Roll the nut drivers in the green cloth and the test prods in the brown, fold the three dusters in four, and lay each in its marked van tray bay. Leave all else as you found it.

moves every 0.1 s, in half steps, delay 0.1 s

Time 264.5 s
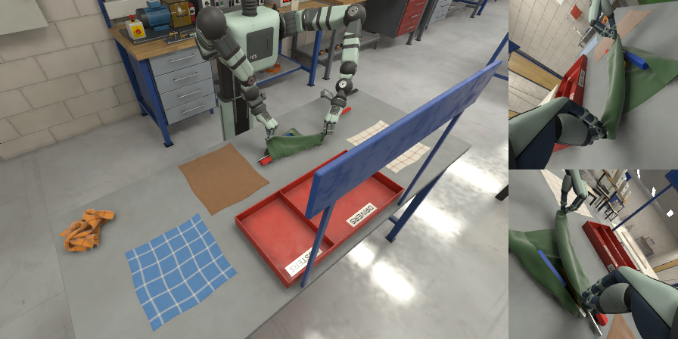C545 R516670472500600500578500438000t511539604i518543606m502538604r489539602e468559469 L580676486497600492545508589000t513464605i516454606m502462606r490461603e605581561

L499500504500500500500
hold
hold
hold
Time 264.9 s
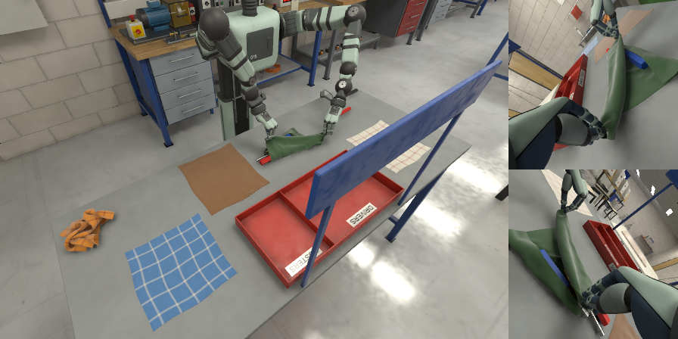C545 R516671473499600500577501437000t511539604i518543606m502538604r489539602e470560469 L580676487496600492544509589000t513464605i516454606m502462606r490461603e605582562

hold
hold
hold
R500498494 L501502497
R504498486 L503504491
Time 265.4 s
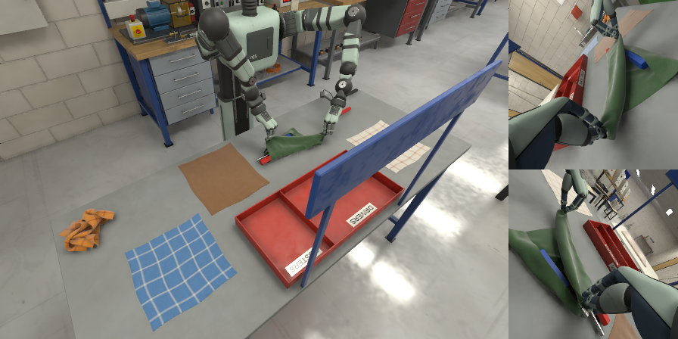C545 R516671473499600500578501437000t511539604i518543606m502538604r489539602e470560469 L581676487496600492544509589000t513464605i516454606m502462606r490461603e605582562

R505498484 L503506489
R505498484 L505506488
R506496485499500498500 L503504489
R506496485 L503504491
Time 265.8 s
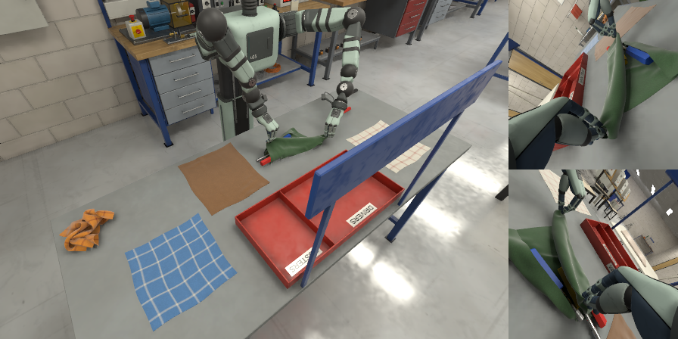C545 R518670469499600500578501437000t511539604i518543606m502538604r489539602e468560468 L582678484497600492544508589000t513464605i516454606m502462606r490461603e604583560

R505496484 L503506491
R505496484e492506496 L505506488
R505496484e492506496 L505504488500502500500
R505498484e497504497 L505504490
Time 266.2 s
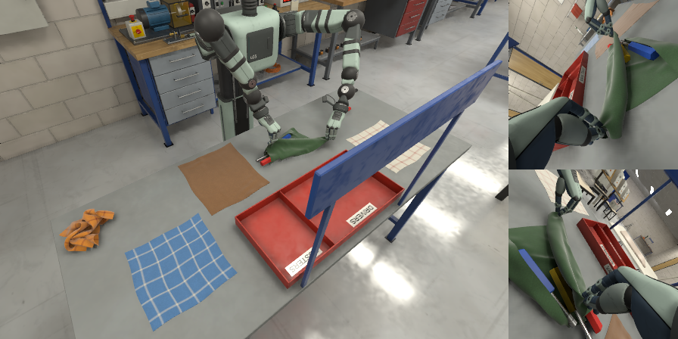C545 R519670465500600500578500437000t511539604i518543606m502538604r489539602e466561468 L583679481496600492545509589000t513464605i516454606m502462606r490461603e604585558

R505500484e499506496 L503506491
R505504484 L503508491
R505504484 L503508491
R505504482 L503508491
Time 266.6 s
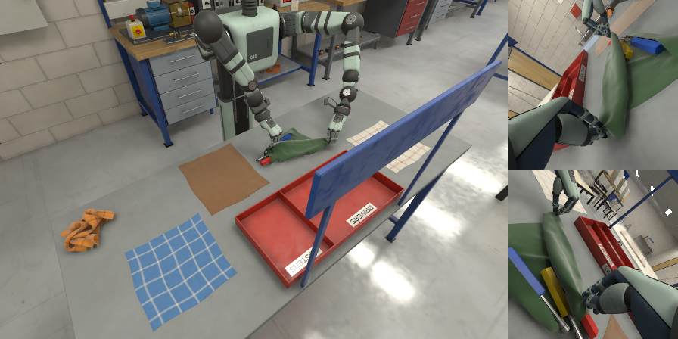C545 R521670461500600500578500437000t511539604i518543606m502538604r489539602e465562467 L584681478496600492545508589000t513464605i516454606m502462606r490461603e603587556

R506504481 L504510492
R505504484 L502510493
R505504484 L503508491
R505504484 L501506491
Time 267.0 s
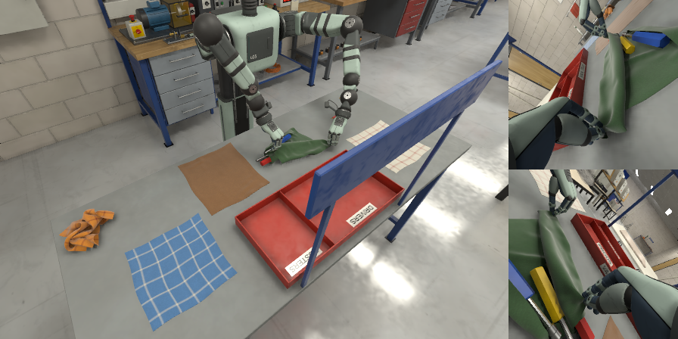C545 R522671457500600500578500437000t511539604i518543606m502538604r489539602e465563466 L585683476496600492545508589000t513464605i516454606m502462606r490461603e602590554

R503502491 L501504496
hold
hold
hold
hold
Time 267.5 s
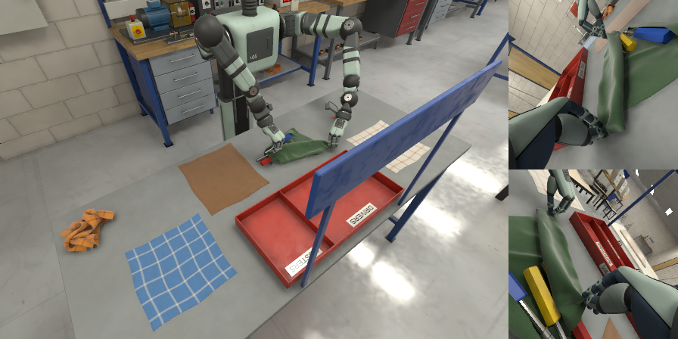C545 R523672455500600500578500437000t511539604i518543606m502538604r489539602e466564466 L585684475496600492545508589000t513464605i516454606m502462606r490461603e601591552

R503504495
R505508488
R506510485
R506512487
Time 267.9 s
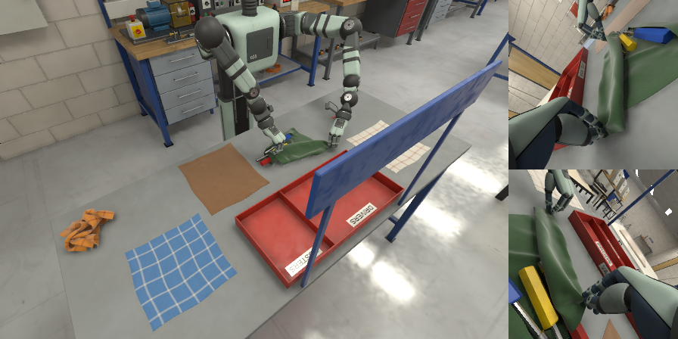C545 R524673453500600500578500437000t511539604i518543606m502538604r489539602e466565465 L585684475496600492545508589000t513464605i516454606m502462606r490461603e601591552

R507510489
R506508487498502501500
R505510488
R505510488
